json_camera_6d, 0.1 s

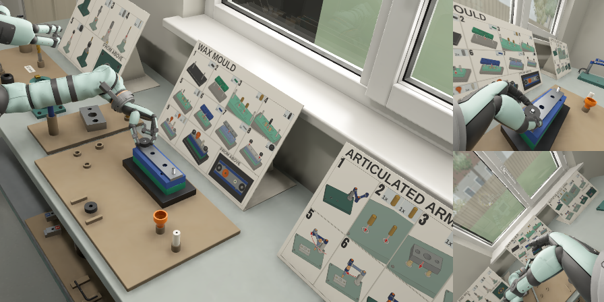R -332 -221 806, -10 -45 89, 88 38 29, 81, tips 13 -10 103, 18 89 104, 3 90 105. L -210 -26 1251, 10 95 -31, -98 4 -20, 14, tips 13 -19 105, 13 -55 105, 5 -38 53. Camera 827, 9 -80 -59
{"right": {"position": [-0.332, -0.221, 0.806], "rotation": [0.469, -0.810, -0.352, 0.877, 0.383, 0.289], "gripper": 0.081, "thumb": [0.013, -0.010, 0.103], "index": [0.018, 0.089, 0.104], "middle": [0.003, 0.090, 0.105]}, "left": {"position": [-0.210, -0.026, 1.251], "rotation": [0.179, -0.319, -0.931, -0.979, 0.036, -0.201], "gripper": 0.014, "thumb": [0.013, -0.019, 0.105], "index": [0.013, -0.055, 0.105], "middle": [0.005, -0.038, 0.053]}}

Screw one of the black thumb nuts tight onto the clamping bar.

{"right": {"position": [-0.332, -0.222, 0.807], "rotation": [0.468, -0.810, -0.353, 0.878, 0.382, 0.289], "gripper": 0.081, "thumb": [0.013, -0.010, 0.103], "index": [0.018, 0.089, 0.104], "middle": [0.003, 0.090, 0.105]}, "left": {"position": [-0.211, -0.029, 1.253], "rotation": [0.178, -0.319, -0.931, -0.979, 0.035, -0.199], "gripper": 0.015, "thumb": [0.013, -0.019, 0.105], "index": [0.014, -0.056, 0.105], "middle": [0.005, -0.038, 0.053]}}
